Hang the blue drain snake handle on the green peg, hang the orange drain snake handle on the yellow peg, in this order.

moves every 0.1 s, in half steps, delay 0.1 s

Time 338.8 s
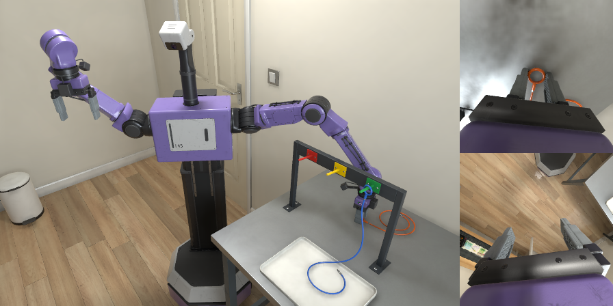C531 R376597469500600500600500502094e342586532 L626732495500600500567500574035e573616517

L498444501513518509500
L498424501518524513500
L498410501522530516500
L498402501525532519500
L498400501527534518500
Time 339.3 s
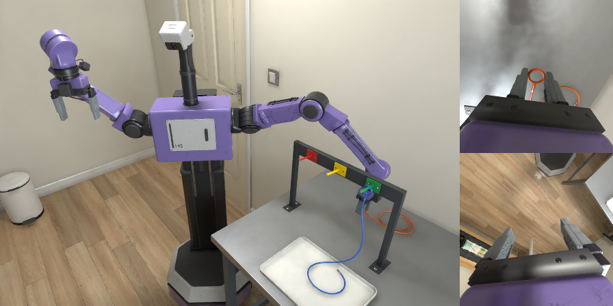C531 R376597469500600500600500502094e342586532 L626718495493599512578498562035e571612516

L498398501528534519500
L498398501528536519500
L498398501528534519500
L499402503526534516500
L499406503525530514500
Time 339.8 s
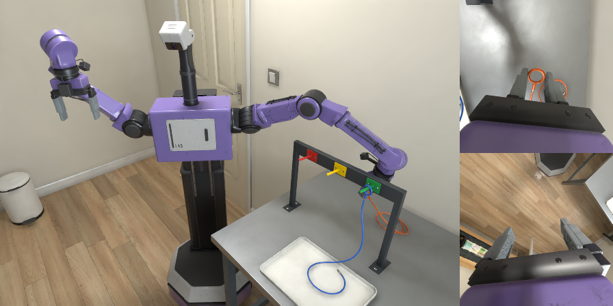C531 R376597469500600500600500502094e342586532 L625696495485593535592500539035e568609514

L499422503522526511500
L499442503516518510500
L501466502510512506500
hold
hold
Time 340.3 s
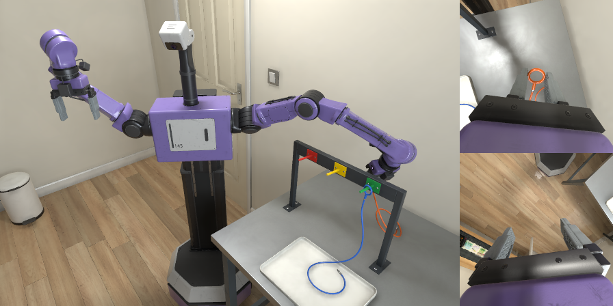C531 R376597469500600500600500502094e342586532 L625681496485586549597504524035e566609511

hold
hold
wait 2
L498484501503504501500
L498464501508510503500
L498434501516520505500
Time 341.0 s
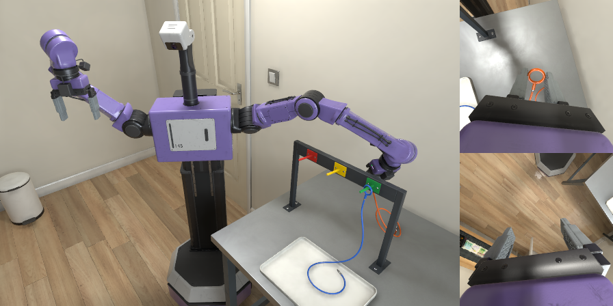C531 R376597469500600500600500502094e342586532 L625680496485585550597504522035e566608511

L499414503522526507500
L498396505524532508500
L498386505526534507500
L499380507526536507500
L499378507527536504500
